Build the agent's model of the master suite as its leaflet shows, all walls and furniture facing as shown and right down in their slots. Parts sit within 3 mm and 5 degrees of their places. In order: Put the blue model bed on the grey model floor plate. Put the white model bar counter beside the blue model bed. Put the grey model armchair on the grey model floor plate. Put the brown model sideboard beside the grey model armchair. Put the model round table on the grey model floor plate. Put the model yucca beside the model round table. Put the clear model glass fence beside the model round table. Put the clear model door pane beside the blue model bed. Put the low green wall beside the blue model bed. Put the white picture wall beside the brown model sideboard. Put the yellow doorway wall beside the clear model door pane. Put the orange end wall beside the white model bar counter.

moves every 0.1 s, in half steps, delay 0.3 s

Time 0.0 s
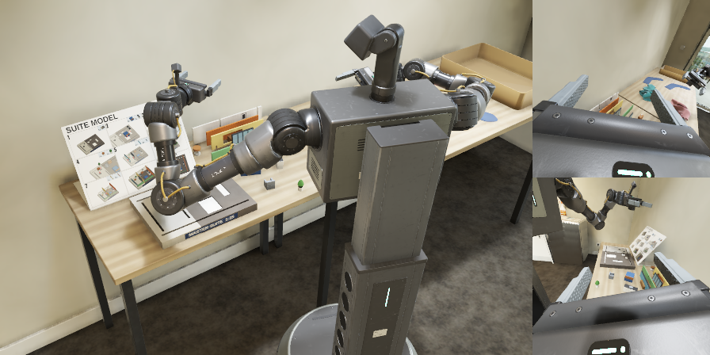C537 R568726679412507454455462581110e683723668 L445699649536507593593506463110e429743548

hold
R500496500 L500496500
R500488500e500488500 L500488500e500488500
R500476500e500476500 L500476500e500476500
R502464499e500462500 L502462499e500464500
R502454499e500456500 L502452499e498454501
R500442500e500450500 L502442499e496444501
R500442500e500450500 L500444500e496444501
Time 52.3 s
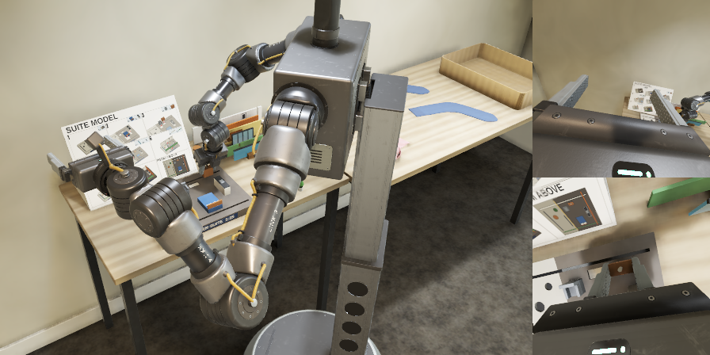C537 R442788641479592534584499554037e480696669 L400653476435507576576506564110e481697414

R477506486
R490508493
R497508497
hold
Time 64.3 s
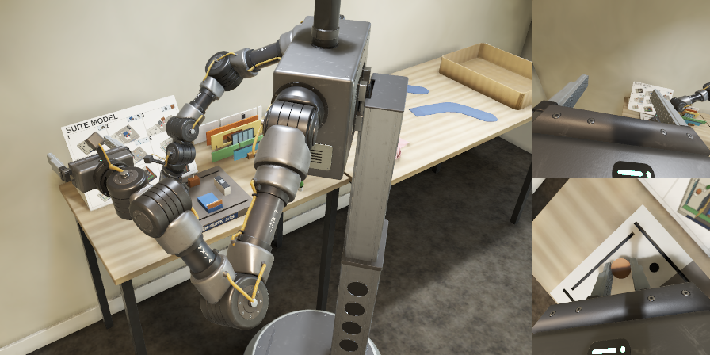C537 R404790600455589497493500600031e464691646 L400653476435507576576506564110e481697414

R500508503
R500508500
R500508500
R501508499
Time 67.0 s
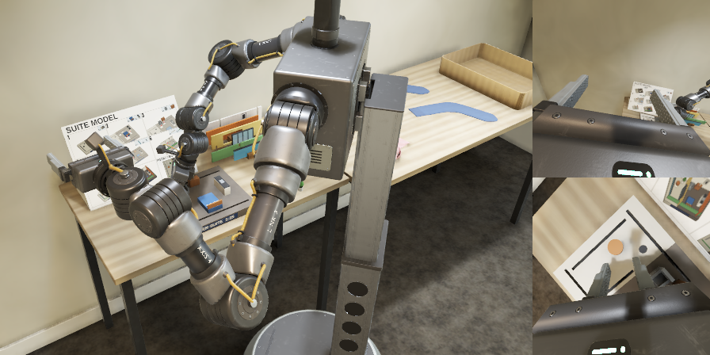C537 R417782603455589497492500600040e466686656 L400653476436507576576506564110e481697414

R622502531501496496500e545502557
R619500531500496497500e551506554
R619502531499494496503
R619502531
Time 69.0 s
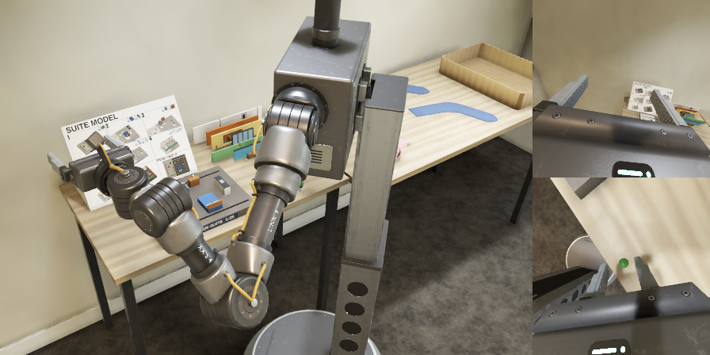C537 R530783634463593492478500598046e559695699 L400653476436507576576506564110e481697414

R497512500499498499500
hold
hold
hold
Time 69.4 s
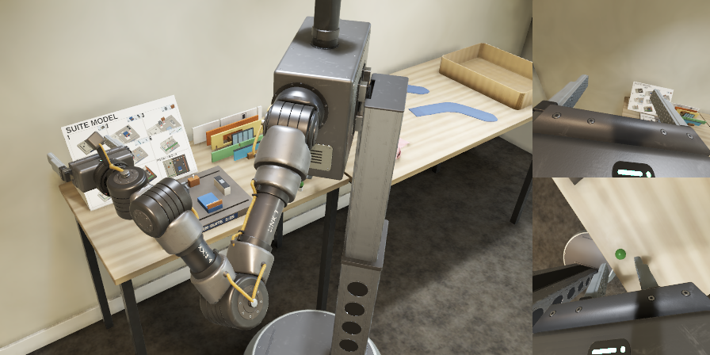C537 R534787635463593492478500597046e561695698 L400653476435507576576506564110e481697414

R493516499
R484532496
R479546496
R479546496
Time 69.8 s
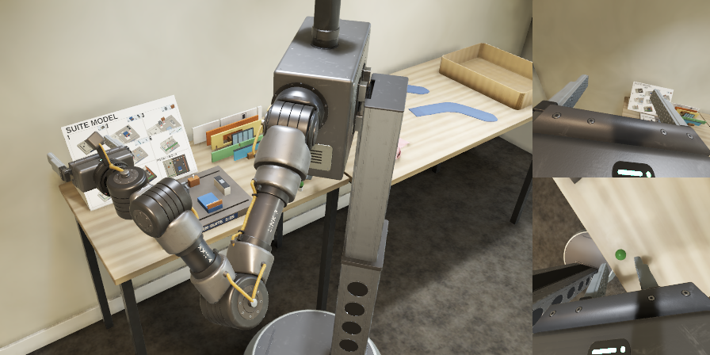C537 R533787635464593491477500597046e560695698 L400653476435507576576506564110e481697414

R483542497
R487530496
R494518497
R496510499e487508496
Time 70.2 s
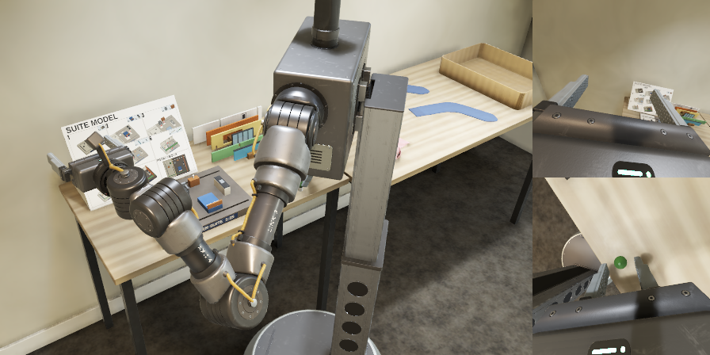C537 R529796634464593491477500597046e557699697 L400653476435507576576506564110e481697414

R499506499
hold
hold
R501500501500500500460
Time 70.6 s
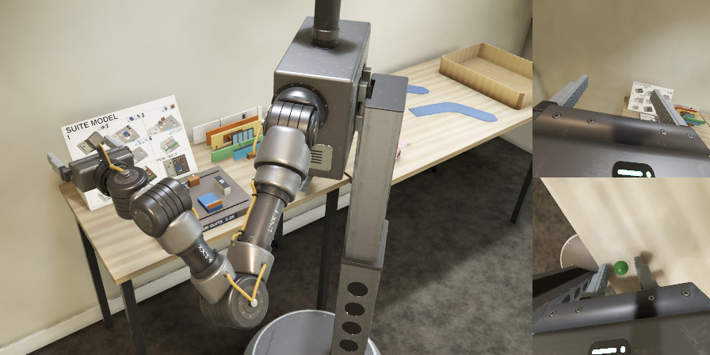C537 R528800634464593491477500597046e554702695 L400653476435507576576506564110e481697414

R501500501500500500460
R501500501500500500460
R500500500500500500463
hold
hold
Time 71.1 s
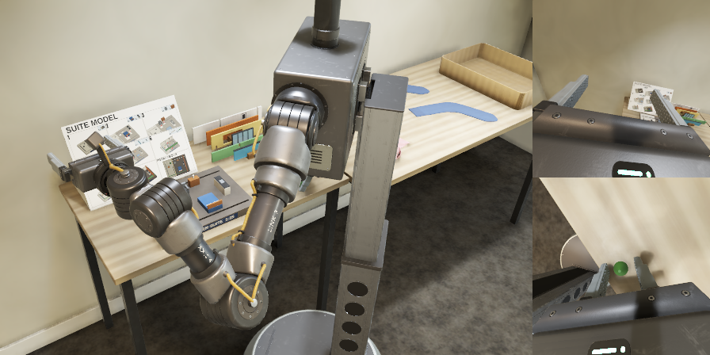C537 R528800634464593491477500597038e554702695 L400653476435507576576506564110e481697414

hold
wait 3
R499480499
R493458499
R477434497500502500500
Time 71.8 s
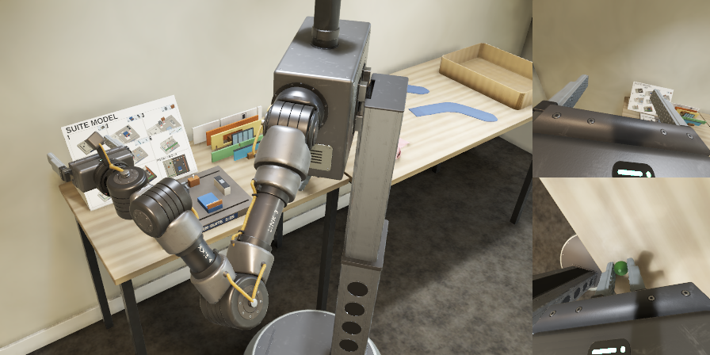C537 R528800634464593491477500597022e554702695 L400653476435507576576506564110e481697414

R458426494
R428432490500504500500
R404448486e442486513
R388468482500504500500e408490510
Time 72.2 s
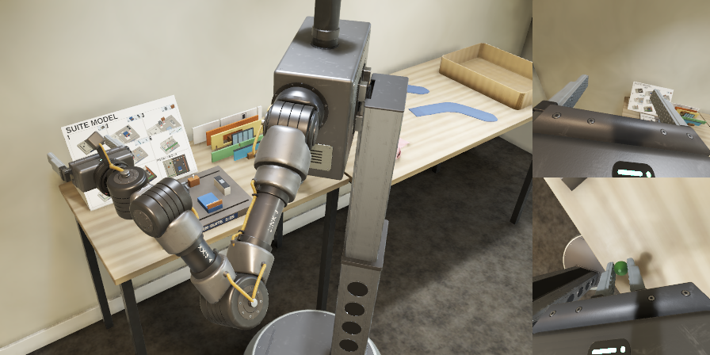C537 R525791633464593492478500597022e555699697 L400653476435507576576506564110e481697414

R383484482500504500500e380486507
R383492482500504500500
R384494483499504499500
R384494483499504499500
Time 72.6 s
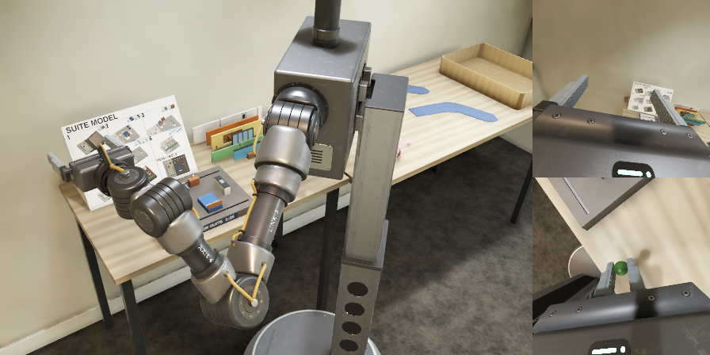C537 R507782630463593492480500598022e545696699 L400653476435507576576506564110e481697414

R384496486500504497500
R385498487503506497500e350466452
R384496486501506499500e370468444
R383496485501506499500
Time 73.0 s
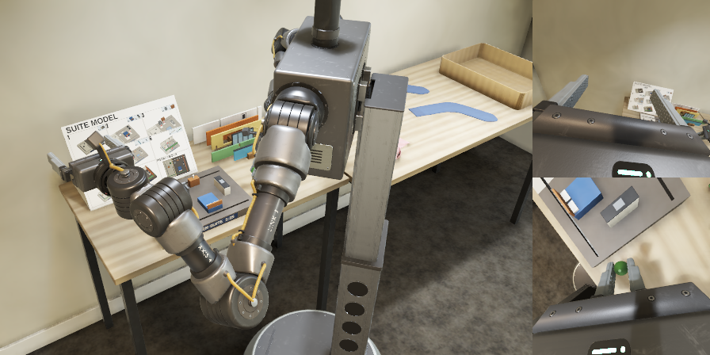C537 R483780626462592492482501598022e517691697 L400653476435507576576506564110e481697414

R384496483500506497500
R384496483
R385496482500504500500
R383496482500504500500
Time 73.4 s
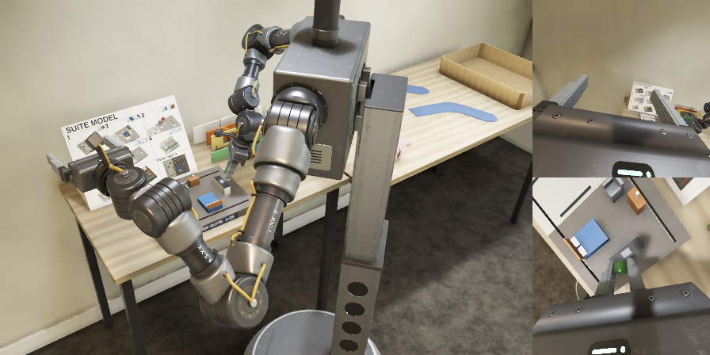C537 R460780623463593495486500599022e492685688 L400653476435507576576506564110e481697414

R384496483500504500500e442486445
R381496483500504500500e443484443
R384502483500504500500
R393514483500504500500
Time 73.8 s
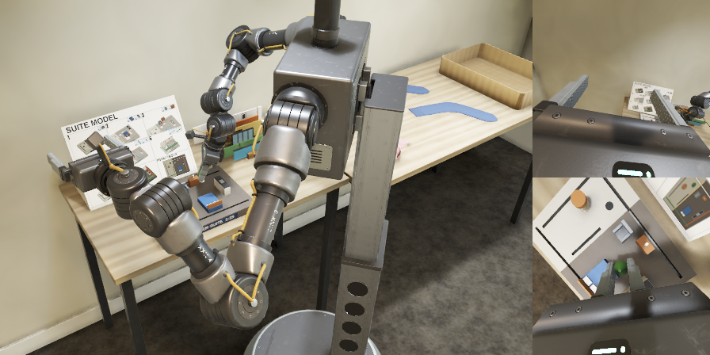C537 R437779619463593496489500599022e479682678 L400653476435507576576506564110e481697414

R405526487500504503500
R431538490
R456544496
R480542497
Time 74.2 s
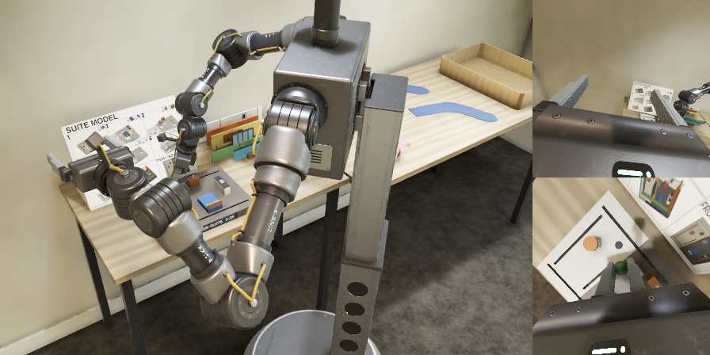C537 R415781616464593496492501600022e469681665 L400653476435507576576506564110e481697414

R493532499500500500500
R499520501
R500512500
hold
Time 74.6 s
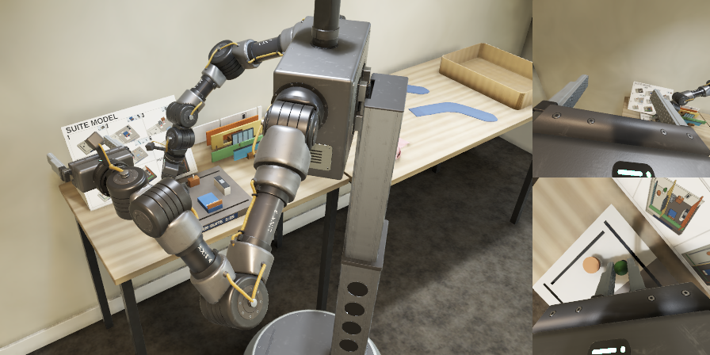C537 R407788615463593497493500600022e466686656 L400653476435507576576506564110e481697414

hold
hold
hold
hold
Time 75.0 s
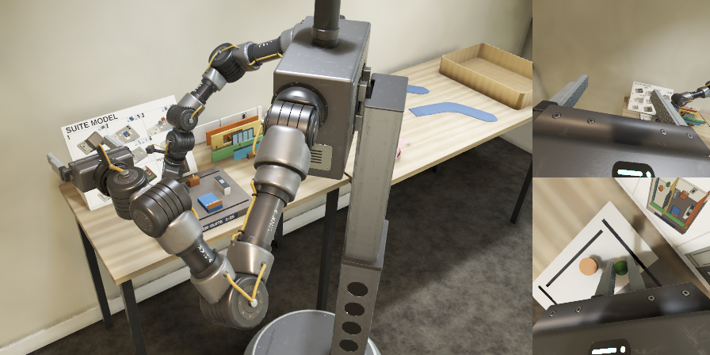C537 R407790615463593497493500600022e466688654 L400653476435507576576506564110e481697414

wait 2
R500502500
R500506500
R501508499
R501506501
R501506501
R501508501
R500510500
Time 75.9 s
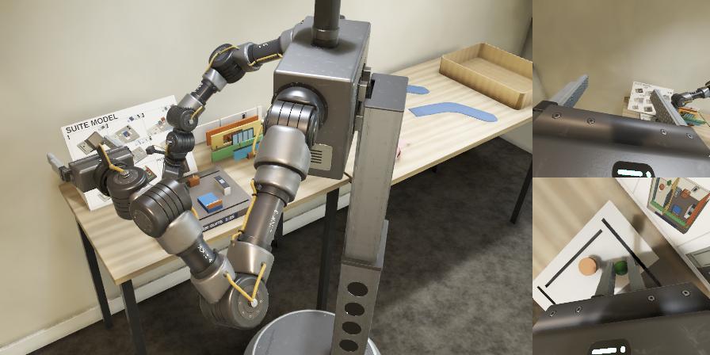C537 R407791614463593497493501600022e466689654 L400653476435507576576506564110e481697414

R500510500
R500508500
R500506500
hold
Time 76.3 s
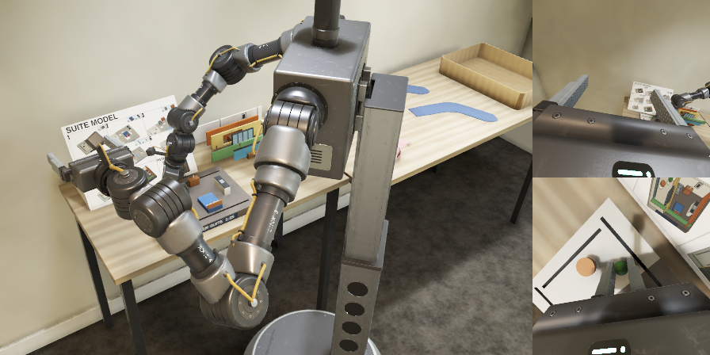C537 R407793615463593497493501600022e467690654 L400653476435507576576506564110e481697414

hold
hold
R500506500500500500510
hold
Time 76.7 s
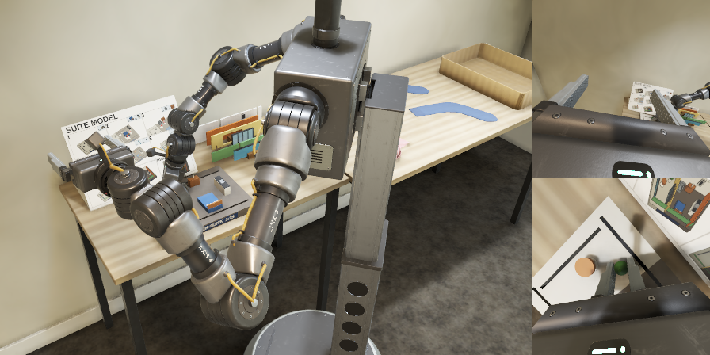C537 R407794614463593497493500600022e467690653 L400653476435507576576506564110e481697414

hold
R499500501
hold
hold
hold
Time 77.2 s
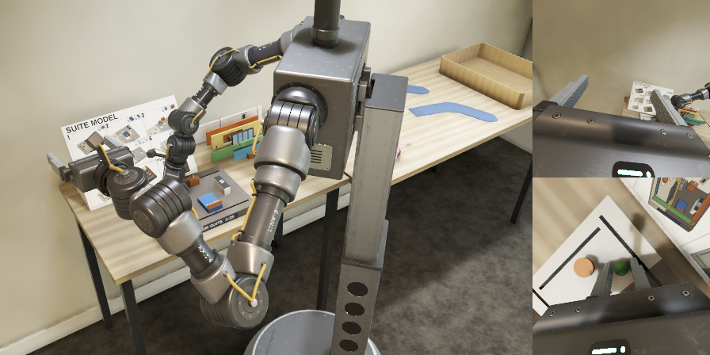C537 R407794614463593497493501600032e467691653 L400653476435507576576506564110e481697414

R500480500
R501458501
R507434507500498500500
R521426518500496500497
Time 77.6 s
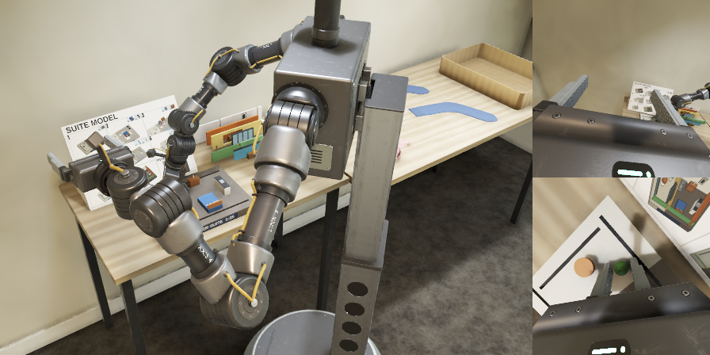C537 R407794614463593497493500600032e467691653 L400653476435507576576506564110e481697414

R545440542501492501500
R569464564500490500500e544462589
R585488576500488500500e559474593
R588494582499488501497e572478595
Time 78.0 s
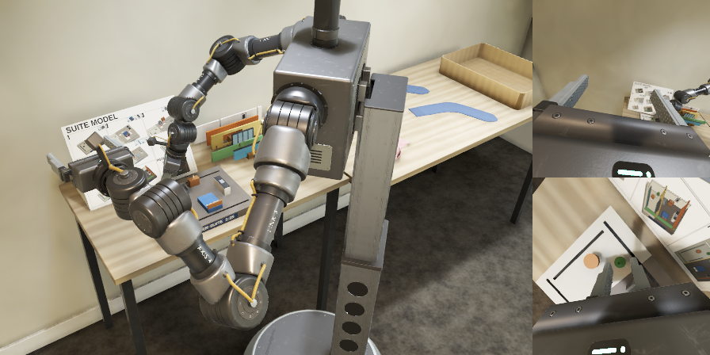C537 R409782617462592496491500600030e467684660 L400653476436507576576506564110e481697414

R589498581499486501500
R588496579499486501500
R589498578499486501500
R588498579499486501496
